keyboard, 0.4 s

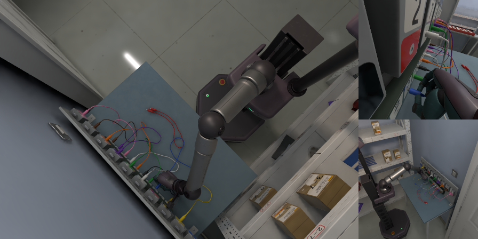R -101 1419 -113, -33 90 -28, -70 -3 71, 0, tips 17 37 106, 18 58 108, 6 45 63, -10 43 56, -22 41 51. Base. Camera 1497, 0 99 15, 100 0 0

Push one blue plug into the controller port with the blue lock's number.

> a5 s7 thumb 0 0 1
